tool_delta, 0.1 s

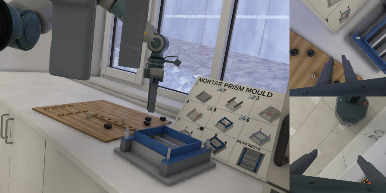R -30 14 232, 0 100 0, 21 0 98, 128. L 55 241 1013, 1 100 -1, 12 -1 -99, 26. Base. Camera 361, 2 19 98, 99 -13 0

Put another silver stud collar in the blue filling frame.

R500500500500500500500 L448429507501498494500 B500500500
